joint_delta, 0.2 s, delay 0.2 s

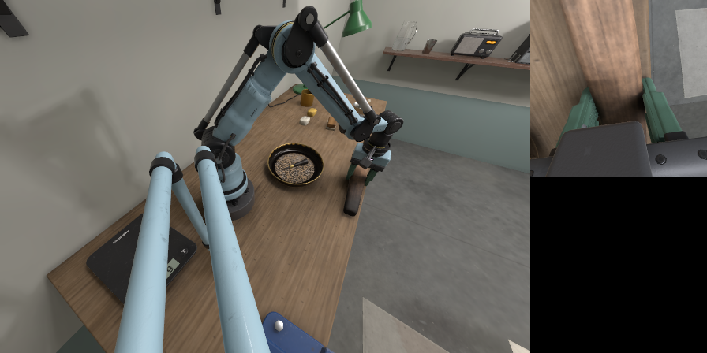R joints 5 40 133 0 90 -52, 442 -34 19, 0 0 -100, 73 -68 0, 49. Camera 21 -362 468, 18 67 -72, 97 -26 0

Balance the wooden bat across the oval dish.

R500460454500500500490
